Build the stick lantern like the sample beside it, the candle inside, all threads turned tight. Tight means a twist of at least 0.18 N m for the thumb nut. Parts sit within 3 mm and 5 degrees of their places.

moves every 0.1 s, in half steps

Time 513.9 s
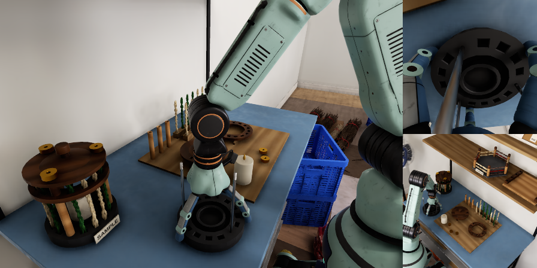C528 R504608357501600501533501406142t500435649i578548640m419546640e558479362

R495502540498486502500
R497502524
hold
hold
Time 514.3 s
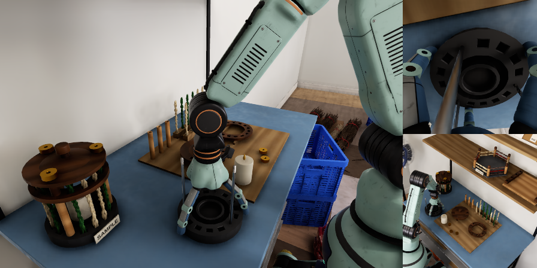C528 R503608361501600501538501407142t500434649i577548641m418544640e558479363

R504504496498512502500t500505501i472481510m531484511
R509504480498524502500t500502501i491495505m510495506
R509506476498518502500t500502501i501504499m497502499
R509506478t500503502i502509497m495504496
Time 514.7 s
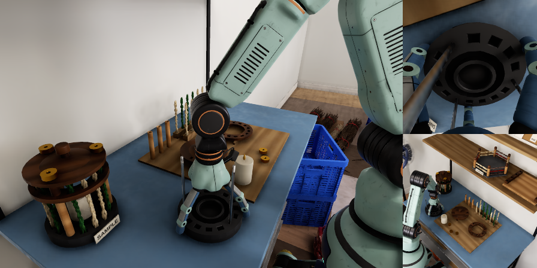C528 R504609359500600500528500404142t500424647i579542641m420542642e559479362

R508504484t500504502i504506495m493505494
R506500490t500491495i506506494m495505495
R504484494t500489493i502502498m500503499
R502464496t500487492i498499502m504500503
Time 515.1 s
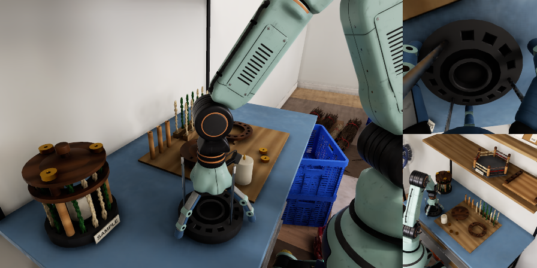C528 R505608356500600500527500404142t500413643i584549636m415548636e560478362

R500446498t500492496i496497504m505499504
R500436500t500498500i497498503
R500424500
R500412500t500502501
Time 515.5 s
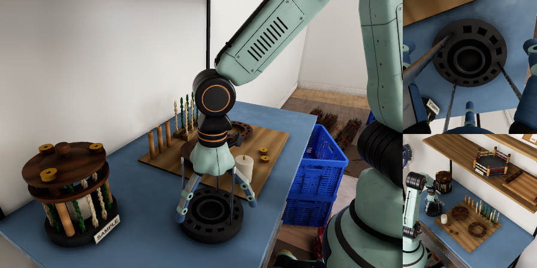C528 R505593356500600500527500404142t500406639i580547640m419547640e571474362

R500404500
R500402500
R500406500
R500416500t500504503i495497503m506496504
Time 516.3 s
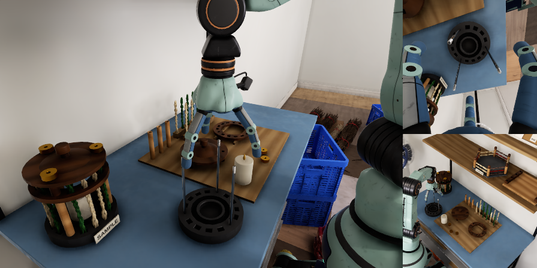C528 R508563358500600500527500404142t500419647i570541646m431540647e589470362

R555532534i489494500m510494500
R569540544t500504500i490494500m509495500
R576544550t500509500i490494500m509495500
R572544554t500510500i490494500m510494500
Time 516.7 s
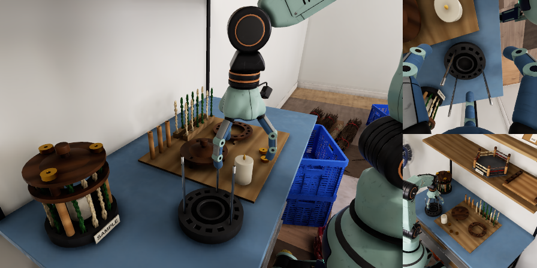C528 R522571367500600500527500404120t500427647i557533647m444532647e599469360

R552542564t500509500i490494500m510494500
R532540577t500508500i490494500m510494500
R510536580t500508500i489494500m510494500
R496530574502498500500t500508500i489494500m510494500
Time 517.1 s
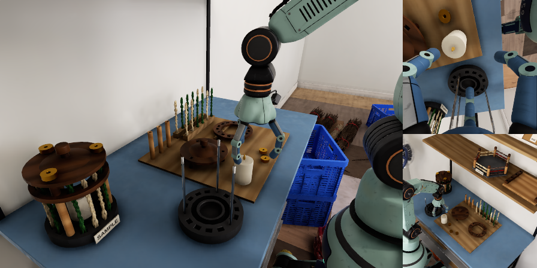C528 R531580383500600500527500404092t500439647i544525647m456525647e598469357

R492524554t500509500i491495500m504498500
R493518532t500510500i496498500m504498500
R496510514t500510500i497499500m503498500
Rt500510500
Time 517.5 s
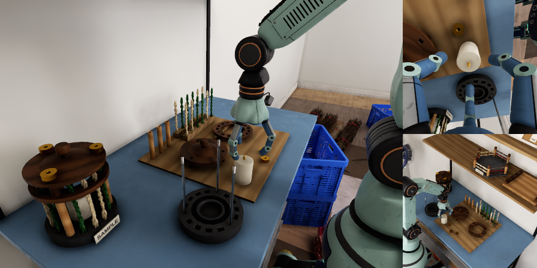C528 R530584391500600500528500404074t500451647i537521647m462522647e591469358

Rt500502499i494496499m506497499
Rt500511498i484490496m517491496
Rt500505499i496497499m505497499
Rt500501500i506503501m495503501
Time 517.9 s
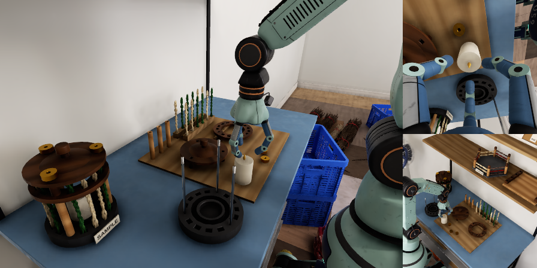C528 R530584391500600501528501404050t500462646i526515645m474515645e591469358

hold
Rt500498501i506504501
R500502500
R500514500
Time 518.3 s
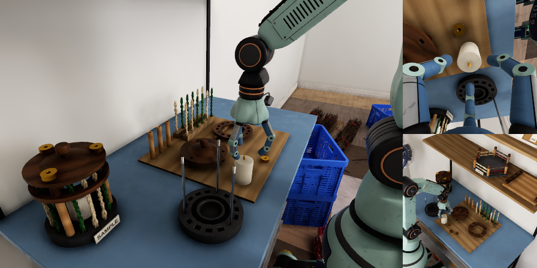C528 R530584391500600501528501404066t500459647i535520646m465520647e591469359

R500530500
R498536500
R500534500
R500532500
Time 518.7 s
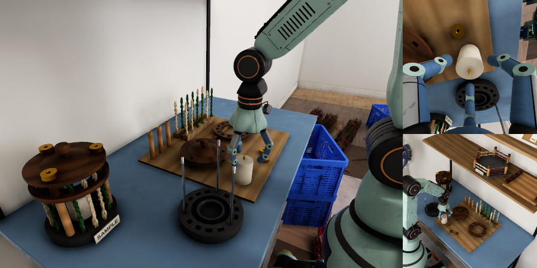C528 R529591391500600500528500404066t500459647i535520646m465521647e586470361

R500526500
R500514500
hold
hold
R500500500t500506500i495497500m505497500
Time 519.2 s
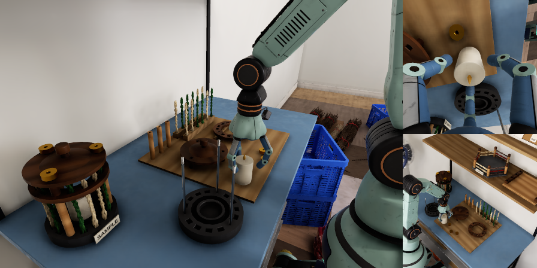C528 R529595391500600501528501404066t500459647i535520646m465521647e584471362

Rt500504500i498499500m502499500
Rt500507498i492495498m509495498
Rt500505500i496498500m504497500
Rt500504500m504498500
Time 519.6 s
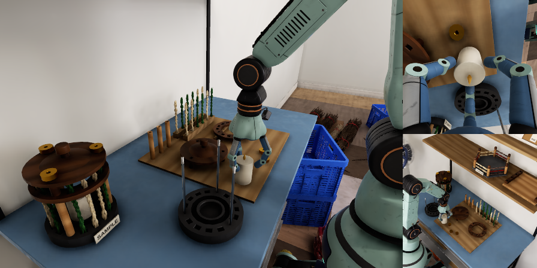C528 R529595391500600501528501404052t500466646i529517645m471517646e584471362

Rt500503501i498499501m500500501
Rt500499500i497498500m499500500
Rt500502500i499499500m502498500
Rt500510497i489493496m513492496
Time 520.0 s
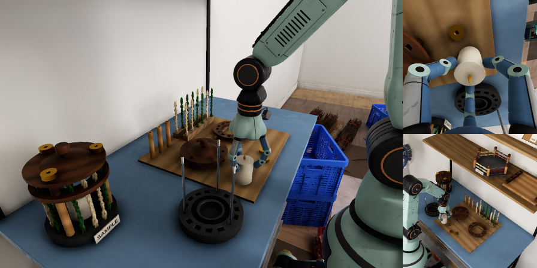C528 R529595391500600501528501404050t500467647i528516646m471517647e584471362

Rt500519493i479488490m523487490
Rt500522491i474485486m527484486
Ri474485487
Ri475485488
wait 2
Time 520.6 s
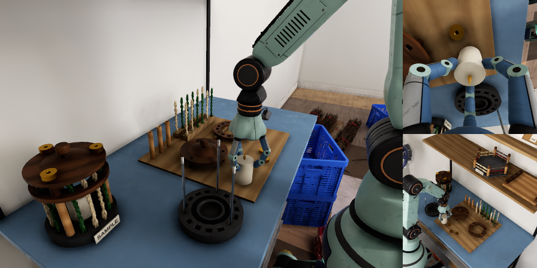C528 R529595391500600501528501404045t500469646i526515645m473516646e584471362

R500480500
R500460496
R497446480500498500500
R493436462500496500500
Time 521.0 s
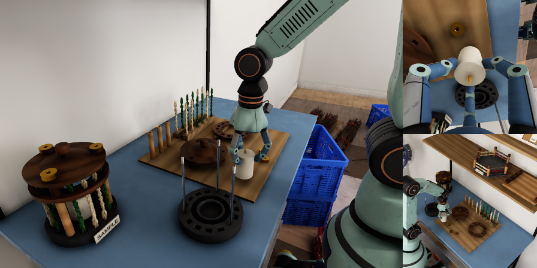C528 R529588389500600501528501404045t500469646i526515645m473516646e590470360

R488434444500494500500
R486436428498492500500
R486438422498492500500
R484440422498492498500
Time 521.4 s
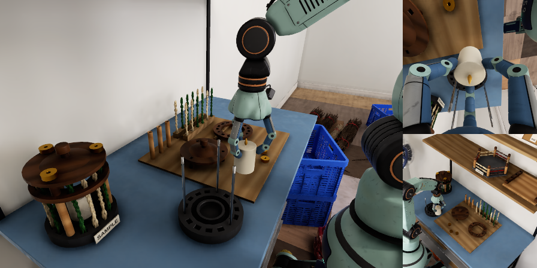C528 R526573375499600501533501406045t500469646i526515645m473516646e601469358

R476448427498492500500
R466460433498492500500
R448482448498492500500
R431506460498492498500
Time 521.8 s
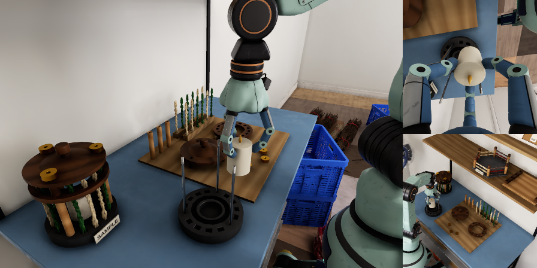C528 R519565361499600501539501408045t500469646i526515645m473516646e599469362

R429534472498494500500
R439556484498496502500
R464570493500496502500
R484576496
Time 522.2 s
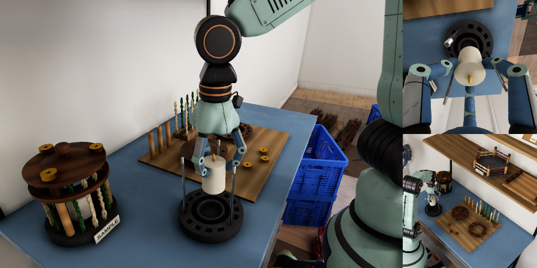C528 R506575356500600500543500410045t500469646i526515645m473516646e582471362

R496564498
R500544500
R500522502
hold
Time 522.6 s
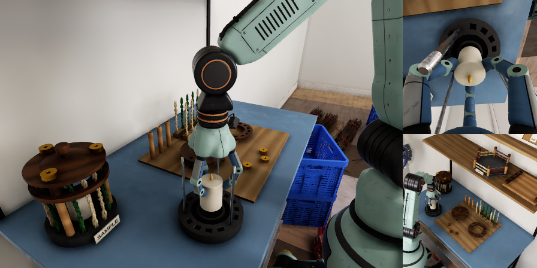C528 R505586356499600500543501410045t500469646i526515645m473516646e575473362

hold
hold
R502512500
R500526500500500502500
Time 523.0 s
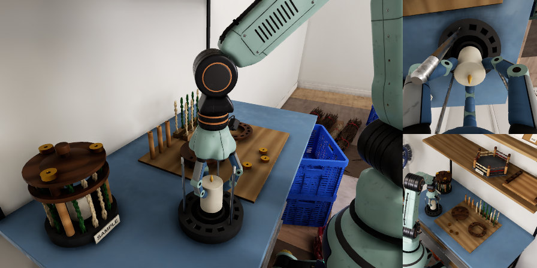C528 R505588356499600500543501410045t500469646i526515645m473516646e575473362

R500526500
R500520500
R500518500
R500518500
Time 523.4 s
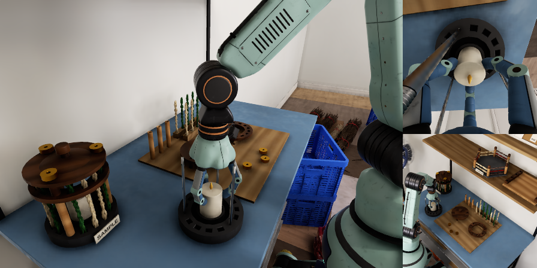C528 R505593356498600500543501410045t500469646i526515645m473516646e572474362

R500510500
hold
hold
R500500500t500511497i487492496m514492495
Rt500499500i499500500m501500500
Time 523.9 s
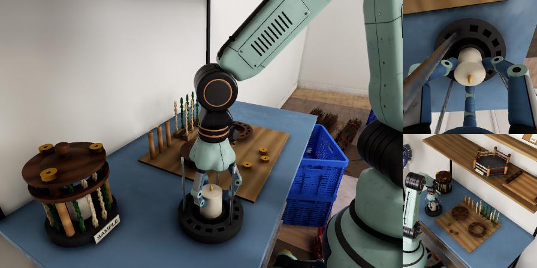C528 R505593356498600500543501410046t500469646i526515646m473516646e571474362

Rt500498500i502501500m498501500
Rt500496500i503502500m497502500
Rt500494500i505503500m495503500
Ri505503500m495503500
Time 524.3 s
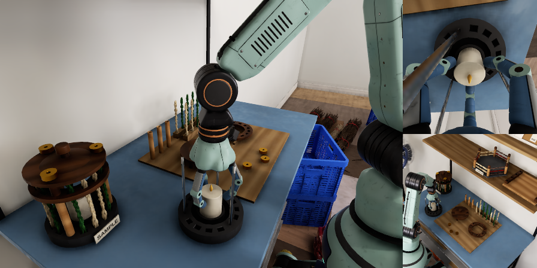C528 R505593356498600500543501410055t500464646i530517646m470518646e571474362

hold
hold
R500490500
R500470500
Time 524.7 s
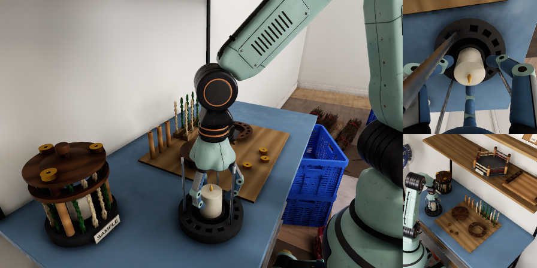C528 R505593356498600500543501410062t500461646i533520646m466520646e572474362

R500446500t500512500i491494501m510494500
R500424500
R494412506t500512500i490494500m510494500
R485408518t500502499i497498499m503498499
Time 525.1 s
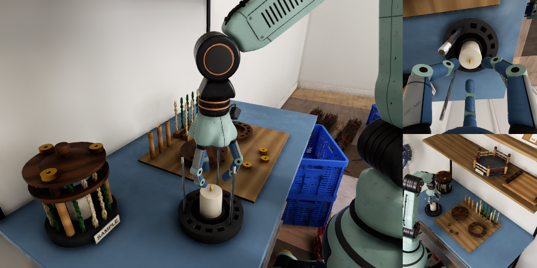C528 R505577357498600500543501410040t500473646i525514647m475515647e581471362

R473416535500498498500t500509497i488494496m511493496
R461432549t500504500i496498500m504498500
R452458561500496498500t500502501
R446488570t500501500i497498499m502499499
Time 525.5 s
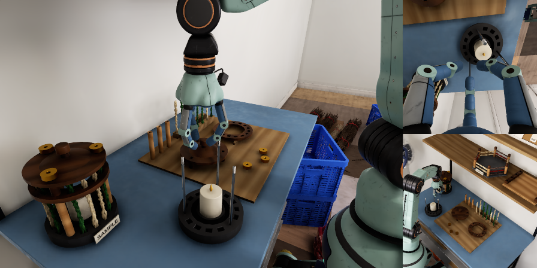C528 R497562367499600500545501410028t500478646i519511646m481511646e580472362

R442510574500496500500t500511495i485492493m514492493
R440522576t500503499i496498499m503498499
R440528578502496500500t500506498i493496497m507496497
R440528578t500493503i509505504m492504504
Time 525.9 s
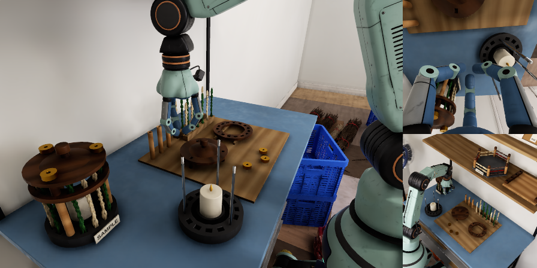C528 R485566384500600500547500412013t500484644i511507643m488507643e565477366

R438530580502496502500m493504504
R438530580t500494503
R440530578500498500500
R438530578500496500500
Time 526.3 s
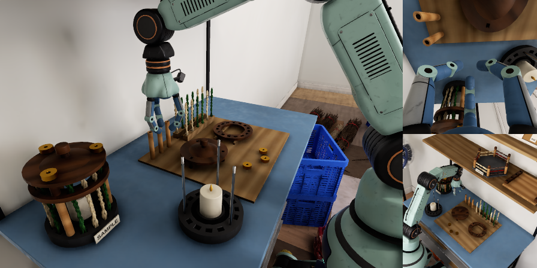C528 R472572401500600500549500413027t500478647i519511646m482511646e550486374

R440528574
R448524566502496502500
R461520549
R475518533
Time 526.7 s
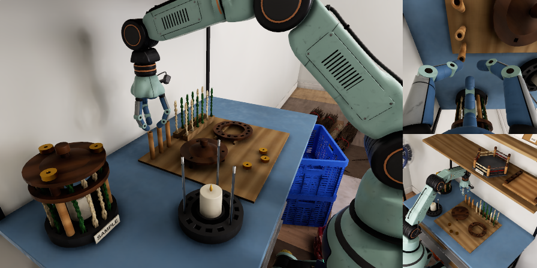C528 R460577416500600500551500414028t500478647i519511646m481511647e538498381

R487512518
R494506506
hold
hold
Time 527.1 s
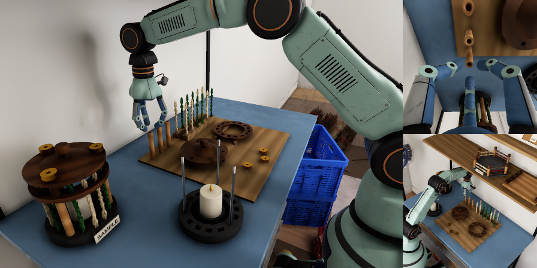C528 R459579418500600500551500414028t500478647i519511646m481511647e537500383

hold
R500518500
R500536500500498500500
R500540500
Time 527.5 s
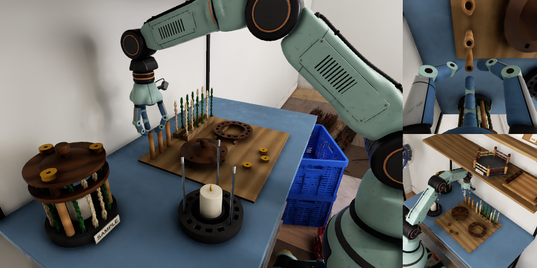C528 R459584418500600500552500415028t500478647i519511646m481511647e536501383

R500534500
R500520500
hold
hold
Rt500506500i496497501m505497500
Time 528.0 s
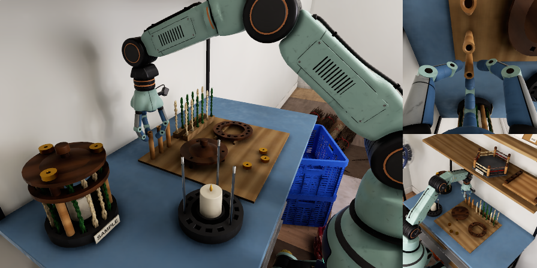C528 R459587418500600500552500415028t500478647i519511646m481511647e535502383

Rt500511500i491494501m509495500
Rt500503499i498499499m503498499
Rt500506497i492496496m508495496
Rt500502499i496498499m503498499
